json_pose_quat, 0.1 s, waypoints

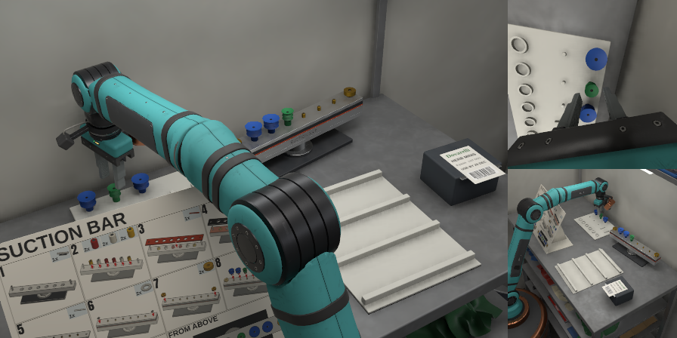R 900 -47 71, 10 2 -99, 98 15 10, 40. Base. Camera -123 393 849, 63 -51 -59, -65 -76 -4
{"arm": {"position": [0.900, -0.047, 0.071], "rotation": [0.033, 0.650, 0.758, 0.040], "gripper": 0.040}, "base": [0.000, 0.000, 0.000]}

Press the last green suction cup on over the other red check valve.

{"arm": {"position": [0.900, -0.047, 0.035], "rotation": [0.034, 0.650, 0.758, 0.037]}, "base": [0.000, 0.001, 0.000]}
